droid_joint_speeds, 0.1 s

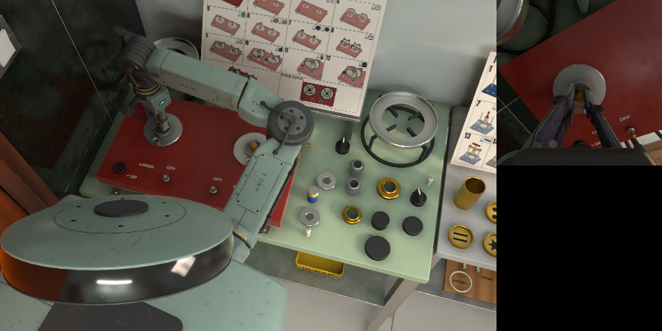R joints 11 97 -79 104 -80 99 -68, 592 320 857, 0 0 -100, -31 -95 0, 16. Torso joints 570. Base. Camera 32 -237 1918, 43 24 -87, 41 -91 -5

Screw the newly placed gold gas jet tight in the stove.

[0.01, 0.01, -0.01, 0.02, 0.01, -0.02, 0.18, 1.00, 0.000, 0.000, 0.000, 0.00]
